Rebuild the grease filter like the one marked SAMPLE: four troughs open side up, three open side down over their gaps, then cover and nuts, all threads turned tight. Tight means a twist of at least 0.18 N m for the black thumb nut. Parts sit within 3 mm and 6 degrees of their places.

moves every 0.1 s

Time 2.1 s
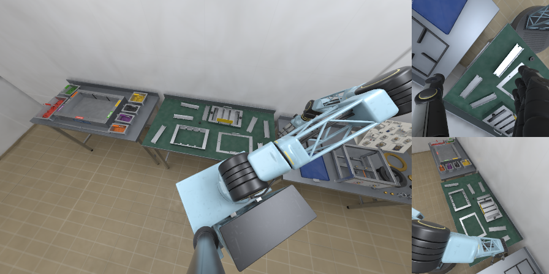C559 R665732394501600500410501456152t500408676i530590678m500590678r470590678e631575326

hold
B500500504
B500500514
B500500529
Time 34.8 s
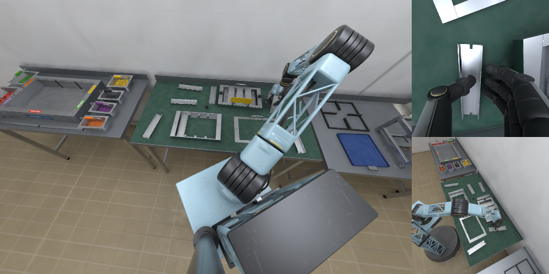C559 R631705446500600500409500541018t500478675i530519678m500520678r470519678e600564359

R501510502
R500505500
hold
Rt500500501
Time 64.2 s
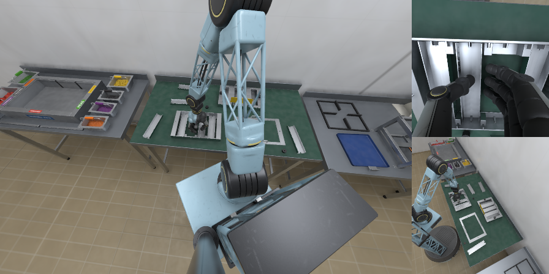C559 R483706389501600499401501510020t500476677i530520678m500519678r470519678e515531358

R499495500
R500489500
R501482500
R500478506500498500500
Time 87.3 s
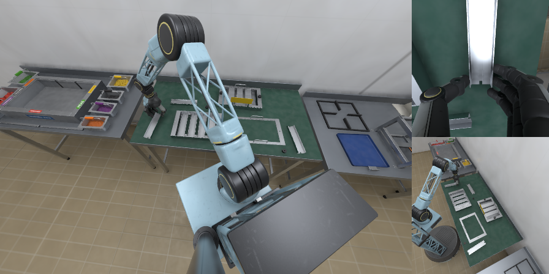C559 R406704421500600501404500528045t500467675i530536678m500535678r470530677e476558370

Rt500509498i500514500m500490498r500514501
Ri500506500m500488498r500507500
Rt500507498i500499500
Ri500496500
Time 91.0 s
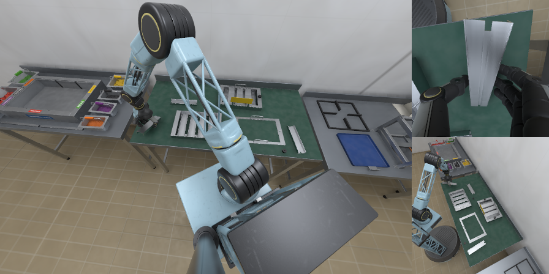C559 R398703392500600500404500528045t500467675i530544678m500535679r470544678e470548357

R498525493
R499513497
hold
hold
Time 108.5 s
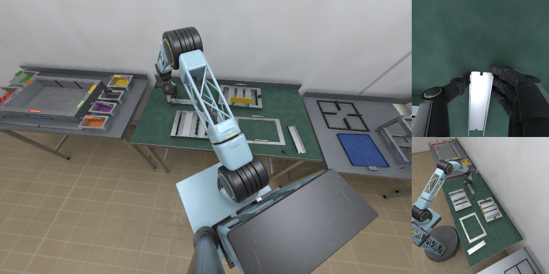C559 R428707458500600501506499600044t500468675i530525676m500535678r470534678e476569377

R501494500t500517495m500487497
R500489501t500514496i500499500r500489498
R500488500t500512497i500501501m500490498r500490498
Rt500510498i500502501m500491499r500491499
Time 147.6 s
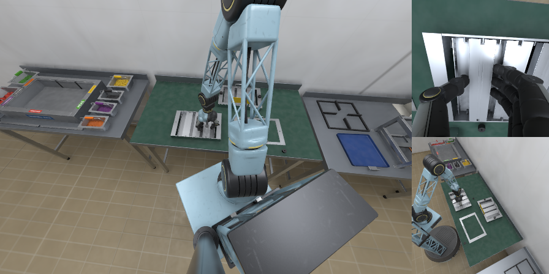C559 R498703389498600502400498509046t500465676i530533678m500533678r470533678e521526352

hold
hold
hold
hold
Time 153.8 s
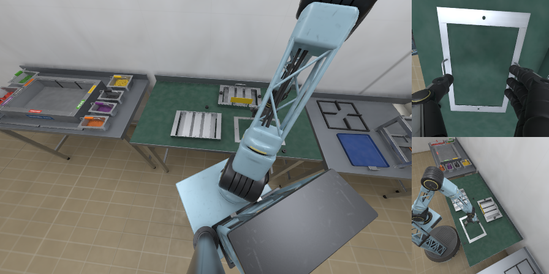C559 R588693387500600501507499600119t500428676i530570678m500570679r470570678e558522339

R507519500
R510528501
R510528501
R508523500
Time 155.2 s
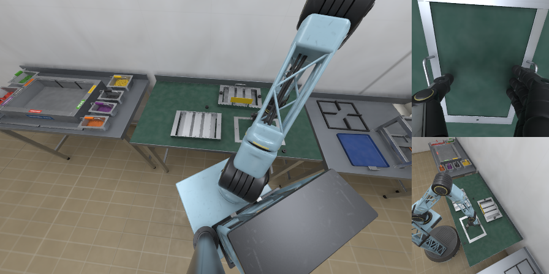C559 R593706388500600500507500600129t500426679i530578678m500578678r470577678e566531349

Rt500490498i500508499m500508499r500508499
Rt500491498i500507499m500507499r500507499
Rt500493499i500506499m500506499r500506499
Rt500493499i500506499m500506499r500506499
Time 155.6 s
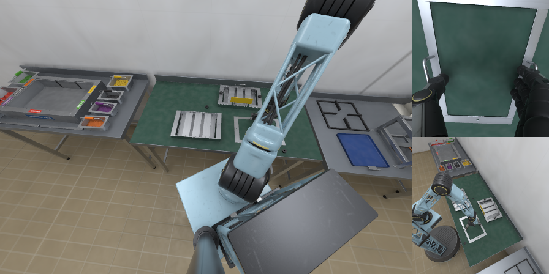C559 R593706388500600500507500600146t500417677i530586677m500587677r470585677e566531349

Rt500492498i500506499m500506498r500506499
Rt500490497i500505499m500506498r500506499
Rt500489496i500506498m500506498r500506498
Rt500489496i500506498r500506498
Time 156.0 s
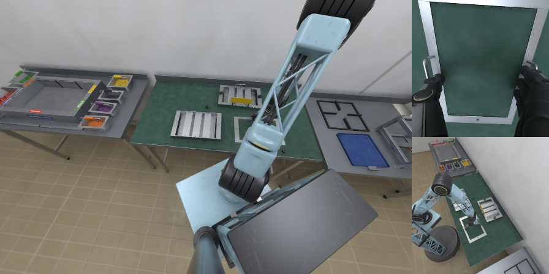C559 R593706387500600500507500600152t500410675i530592676m500592676r470592676e566531349

Rt500487494i500507497m500506498r500508497
R500498500t500483492i500509496m500508497r500509496
R500495500t500479489i500511495m500510496r500512495
R500490500t500475485i500513494m500512494r500515493
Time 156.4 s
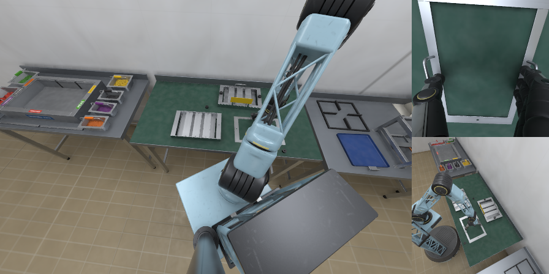C559 R593706387500600500507500600152t500408676i530592676m500593677r470593677e566531348

R500484500t500474484i500514493m500516492r500517491
R500479500
R500474499
R500473500t500480489i500510496m500513494r500514493
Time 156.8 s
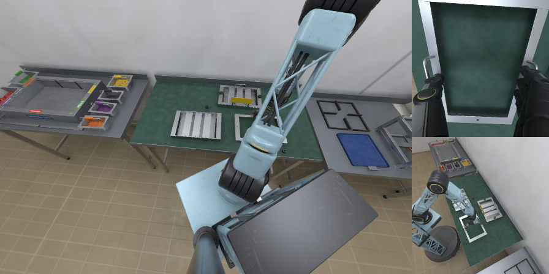C559 R593698387500600500507500600152t500409676i530593676m500593677r470593677e563526343

R499476500t500475485i500513494m500517491r500517491
R499484500t500474483i500515492m500518490r500518490
R500491500t500474484i500518490m500518490r500518490
R500496500t500472483
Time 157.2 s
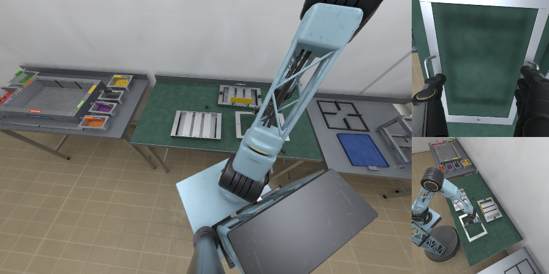C559 R593691387500600500507500600152t500411676i530594676m500595676r470595676e560522339

Rt500468481i500518490m500518490r500518490
hold
hold
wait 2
R492492500
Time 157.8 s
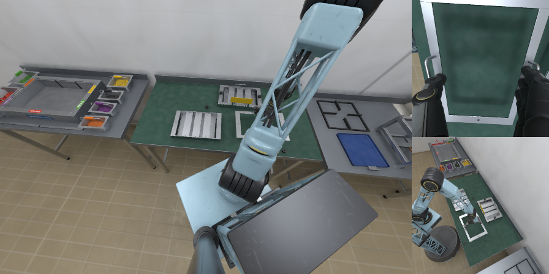C559 R593691387500600500507500600152t500412676i530595676m500596676r470596676e560522338

R482486501
R468483502
R457487502
R448492504499500500500
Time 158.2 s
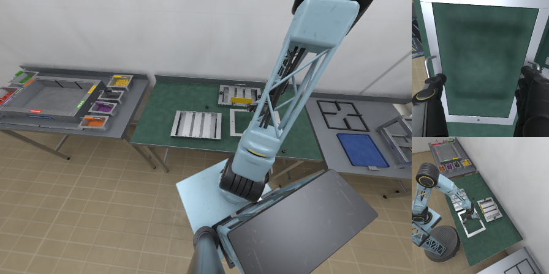C559 R579686388500600500507500600152t500412676i530595676m500596676r470596676e552518335

R442495503
R440497504
R441499503500500501500
R441499504
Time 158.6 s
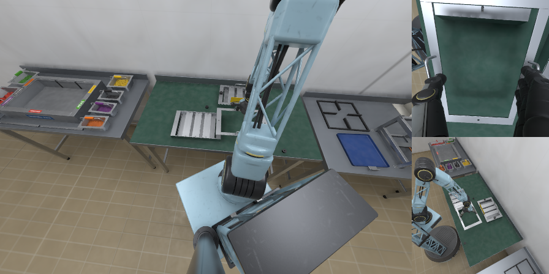C559 R555685390500600500508500600152t500412676i530595676m500596676r470596676e540516335

R441499504
R440498504
R440499504499500501500
R440499504
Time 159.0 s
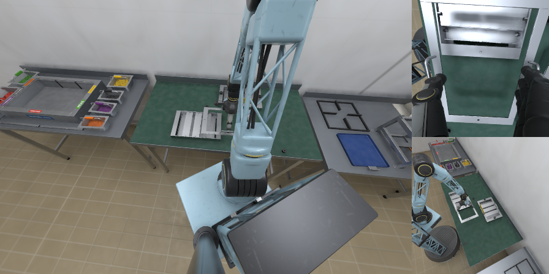C559 R531685392500600499508501600152t500412676i530595676m500596676r470596676e528516335

R440499504
R440499504
R441499503
R441499504
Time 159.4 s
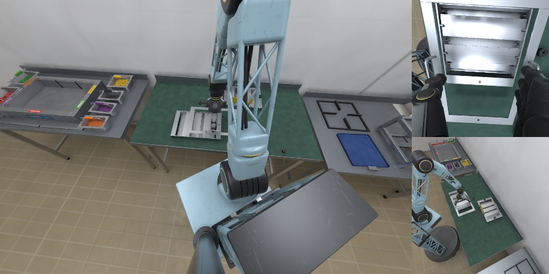C559 R507685394500600499508501600152t500412676i530595676m500596676r470596676e517517336

R443499504
R448499504
R457500502
R467500502500500501500
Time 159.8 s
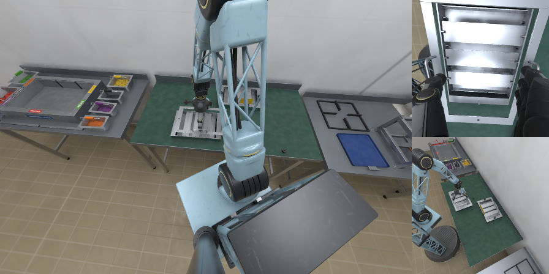C559 R487686395500600499508501600152t500412676i530595676m500596676r470596676e507518337

R477501501
R486502502
R492502501
R496501500
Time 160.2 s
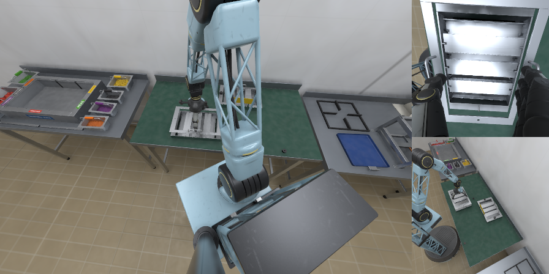C559 R482687396499600499508501600152t500412676i530595676m500596676r470596676e503520338

hold
hold
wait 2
R500502500500501500500
R500506500500502500500
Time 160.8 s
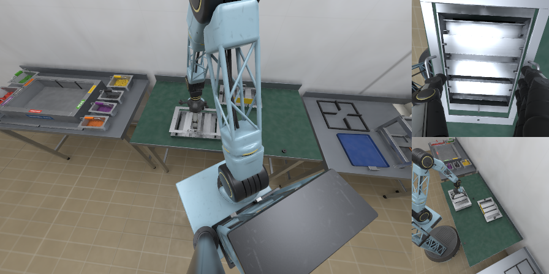C559 R481687396499600499509501600152t500412676i530595676m500596676r470596676e503520338

R500510500500501500500
R500510500500499500500
R500509499500498500500
R500507500
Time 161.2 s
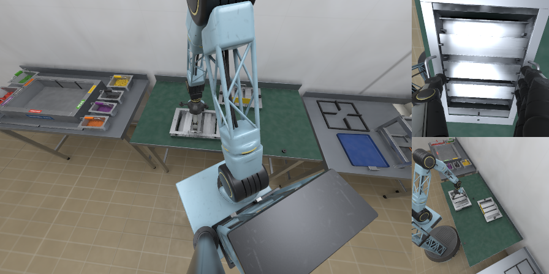C559 R481691396499600499509501600152t500412676i530595676m500596676r470596676e502522342

R500506500
R501506500
R501506499
R500507499
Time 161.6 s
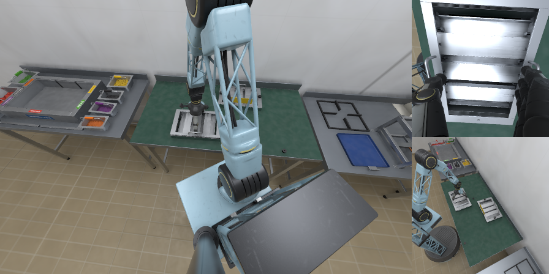C559 R481694396499600499508501600152t500412676i530595676m500596676r470596676e501524344

R500505500
hold
R500499500
hold
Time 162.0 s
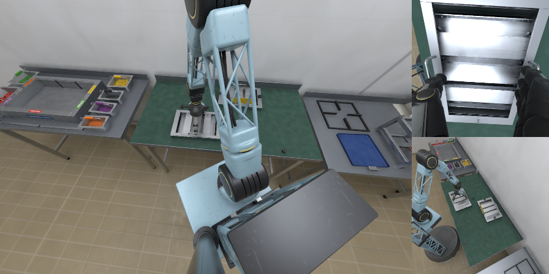C559 R481696396499600499508501600152t500412676i530595676m500596676r470596676e501525345

hold
hold
hold
R500501500
R500502500
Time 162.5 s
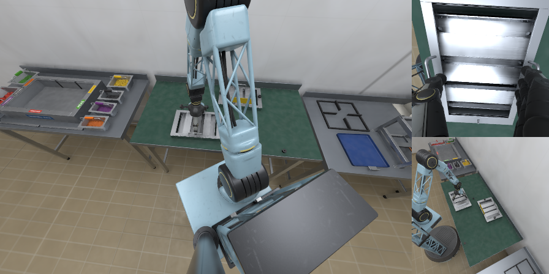C559 R481697396499600499508501600152t500412676i530595676m500596676r470596676e500525346

R500502500
R500501500
hold
hold
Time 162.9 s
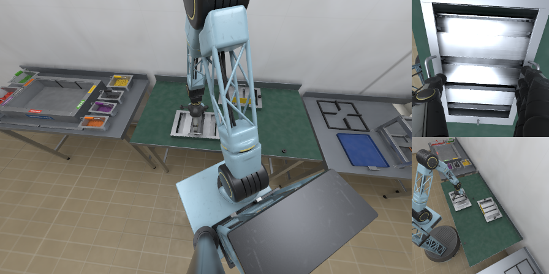C559 R481697396499600499508501600152t500412676i530595676m500596676r470596676e500525346

hold
Rt500498498i500495501m500500499r500497500
hold
hold
Rt500498499r500499501
Rr500499500
Rt500499499m500501499
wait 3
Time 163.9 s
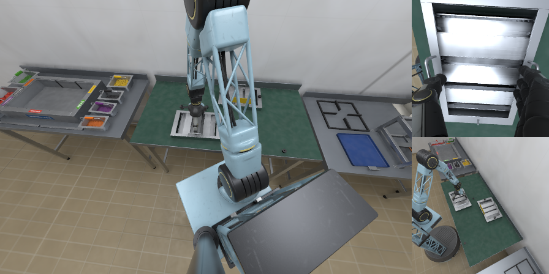C559 R481697396499600499508501600152t500412675i530590677m500594676r470592676e500525346

R501495500m500501499
R501490500t500498499m500500499
R501481500
R500475500
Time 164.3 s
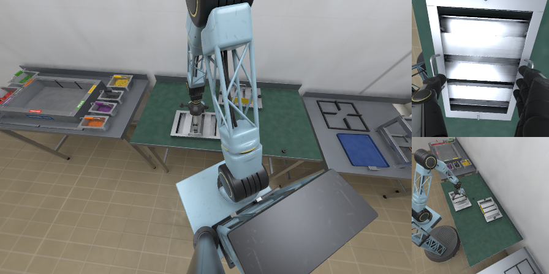C559 R481692396499600499508501600152t500412674i530590677m500592676r470592676e501523343

R500470500501500499500t500499498m500501499
R500472500t500499499
R500482500501500499500
R499493500
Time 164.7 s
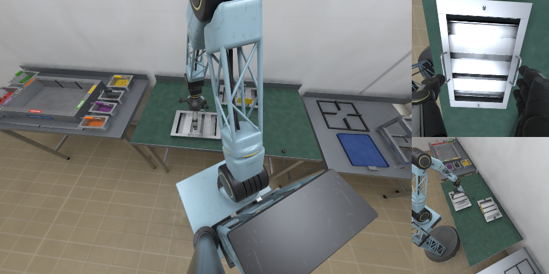C559 R481683396500600500508500600152t500411673i530590677m500593675r470592676e503518335

hold
hold
hold
Ri500502499r500502499
Rt500499501i500511496m500499501r500511496
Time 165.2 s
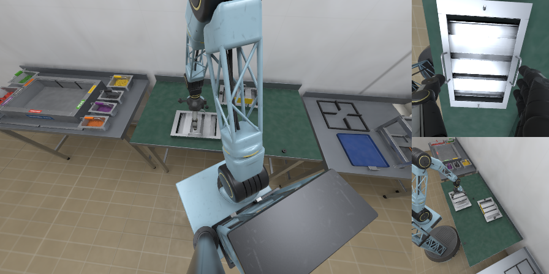C559 R481683396500600500508500600152t500410673i530591677m500593675r470592676e503518334

Rt500498502i500522490m500499502r500521490
Rt500497502i500523487m500498503r500523487
Ri500522486r500522485
Ri500515489
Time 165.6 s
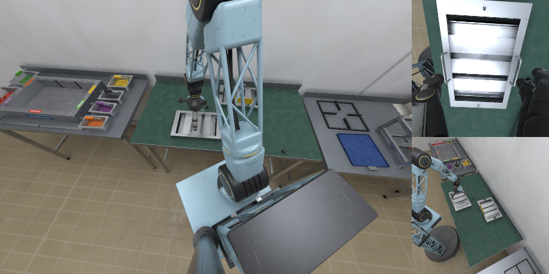C559 R481683396500600500508500600152t500407675i530616664m500592677r470617663e503518334

hold
hold
hold
R506493498500499500500t500504500m500496500
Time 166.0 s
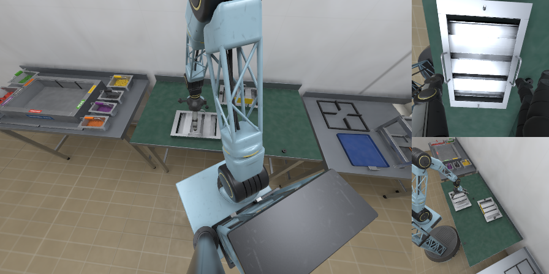C559 R481683396500600500508500600152t500407676i530625657m500591678r470624657e503518334

R514486495500498500500t500508500m500493500
R528485489500495500500t500510500m500491500
R538491485500492500500t500510500m500490500
R546496482500489500500t500510500m500490500
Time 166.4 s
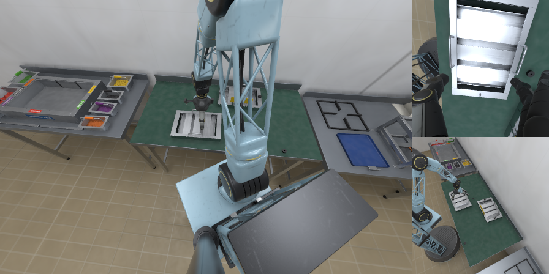C559 R491678392500600500502500600139t500418676i530625657m500580678r470624657e510514329

R548498481500489500500t500508500m500490500
R549499480499489500500t500507500m500490500
R548500481499489499500t500506500m500489500
R548500482500489499500t500506500m500489500
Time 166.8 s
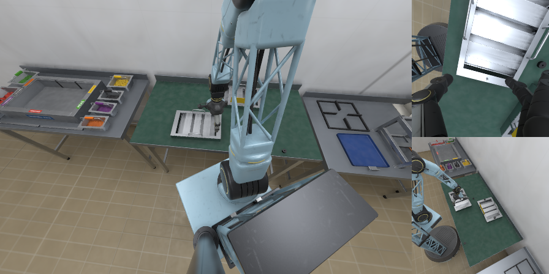C559 R512678383500600500484500599114t500427676i530625657m500565678r470624657e519511323

R549500481500489499500t500507500m500489500
R550500482500489500500t500508500m500489500
R550500484499489500500t500508500m500489500
R550500488499489499500t500509500m500489500
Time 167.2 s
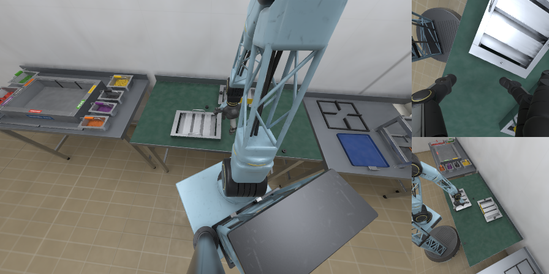C559 R532678376499600500469500595093t500436676i530625657m500552678r470624657e528509318

R550500491500489499500t500509500m500489500
R551500493500489499500t500509500m500488500
R552500491500489500500t500509500m500488500
R551500488500489499500t500509500m500488500
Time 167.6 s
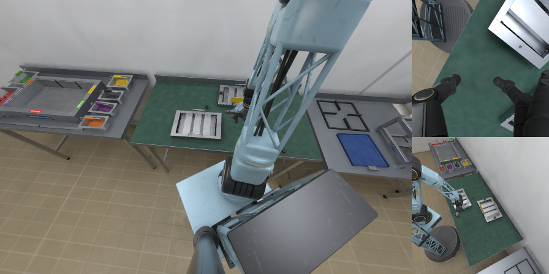C559 R553678373499600500454499589069t500445677i530625657m500538678r470624657e536509317

R550500485500489499500t500509499m500495499
R548500482500489499500t500510499m500495499
R548500480500489499500t500511500m500498500
R546500476500489499500t500512500
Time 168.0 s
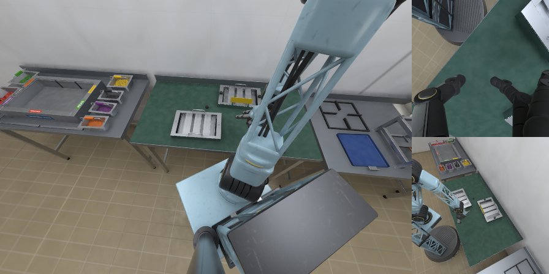C559 R572678365500600501441499581052t500457676i530625657m500532678r470624657e543509314

R545499474500489499500t500507500
R543499472500489500500t500502499i500499501m500494499r500499501
R543500471499489500500t500501500i500500499m500499500r500501500
R544502473499489499500t500504500
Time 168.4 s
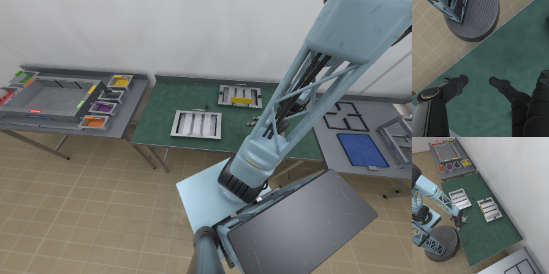C559 R590678353499600500429499570045t500461676i530623659m500530678r470625657e550509310

R545505477500489499500t500503500i500500499m500498500r500499500e525504496
R546511480500489499500t500506499i500499500m500492498r500497503e532508501
R546518481500489499500t500502500i500505496m500502500r500501499
R544525483500489499500t500502500r500505496
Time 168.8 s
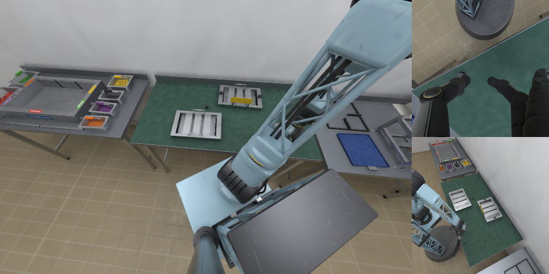C559 R608683345499600500419499559039t500466675i530619662m500528677r470621660e562512310

R540528485500490499500
R535528487500490499500r500502498
R530524489500492499500
R522518491500495499500
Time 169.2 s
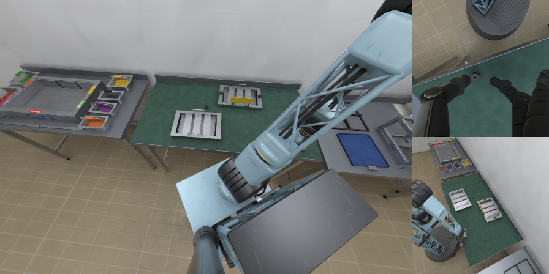C559 R620693340499600500413499549042t500466676i530623658m500531678r470624657e579519312

R516513494500497499500
R510509496
R506506497
R503502499
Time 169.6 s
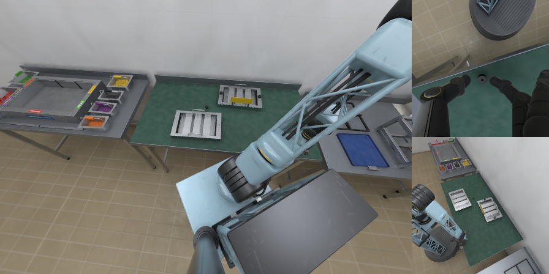C559 R625697338500600500411500546042t500466676i530623658m500532678r470624657e585522313

R501500500
hold
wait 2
R501506506
R502512512
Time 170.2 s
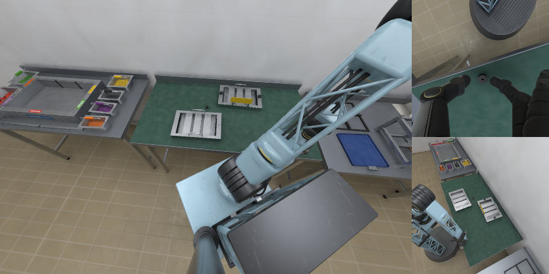C559 R626698340500600500411500546042t500466676i530623658m500532678r470624657e586523314

R502517515
R502517512
R501516507
R501514503
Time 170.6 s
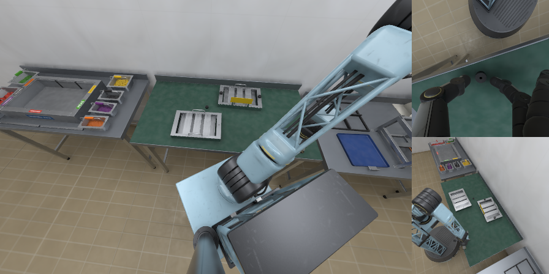C559 R627705344500600500411500546042t500466676i530623658m500532678r470624657e591528320

R500512501
R500508500
R500504500
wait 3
Rt500499501
hold
hold
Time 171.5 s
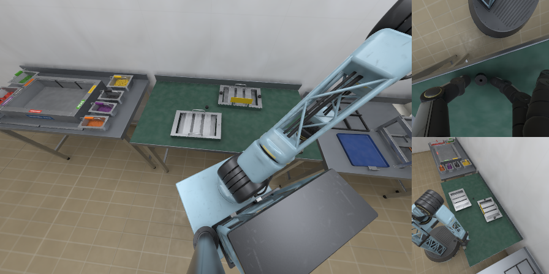C559 R627708344501600500411500546042t500467676i530623658m500532678r470624657e593530322

R499500499t500502500m500497500
R498499499t500506500m500493500
Rt500509500m500490500
Rt500501500m500499500
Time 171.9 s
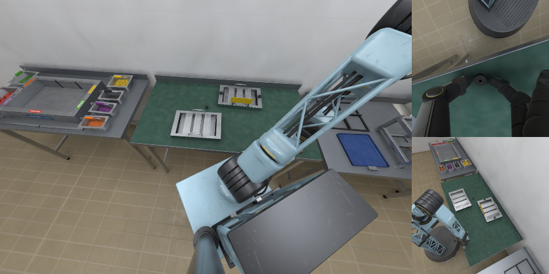C559 R626707344500600500411500546032t500471676i530623658m500526678r470624657e593530321

Rt500504499i500500499m500494498r500498502
Rt500501500i500501498m500499500r500500499
Rt500505500m500496500
hold
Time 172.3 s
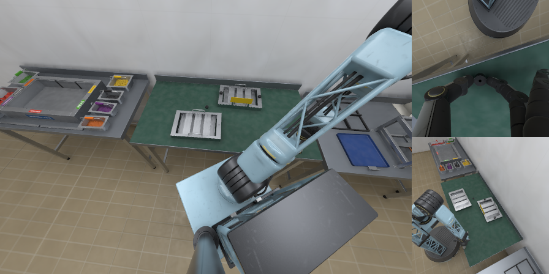C559 R626707344500600500411500546026t500474676i530620661m500523677r470623658e593530321

Rt500504500m500497500r500502499
Rt500502499i500505496m500496499r500501500
R500498500t500504498i500501499m500491497r500496504
R500496500t500507497i500496503m500487495r500493506
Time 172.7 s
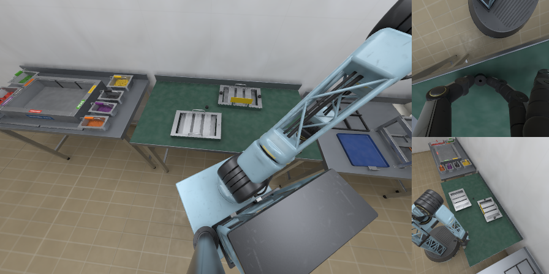C559 R626707344500600500411500546023t500476676i530620661m500522678r470625657e593529321

R500491499i500493506m500488496r500493506
R500486499t500508498i500494505m500488496r500492506
R500481500i500496503r500492506
R500479500i500496503r500492506
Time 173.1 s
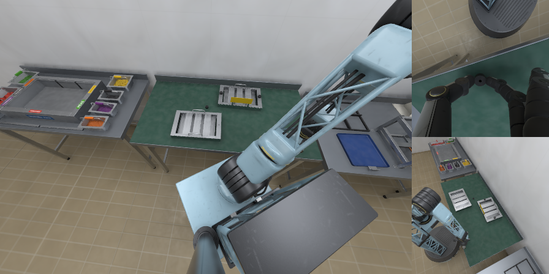C559 R626703343500600500411500546021t500476675i530612667m500521677r470616664e589526318

R500485500i500497502r500492505
Rr500492505
Rr500492505
R500500501r500492505
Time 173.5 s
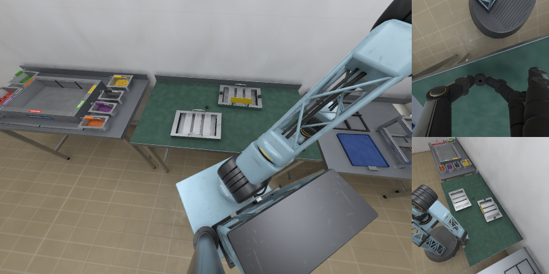C559 R626699343500600500411500546021t500476675i530608670m500521677r470605671e586524316

hold
Ri500499501
hold
hold
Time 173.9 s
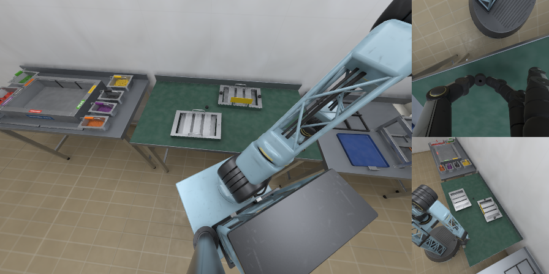C559 R626698344500600500411500546021t500476675i530607671m500521677r470600675e586524316

R493493503500497500500
R485485507500493500500
R473480512500488500500
R463480516500485500500
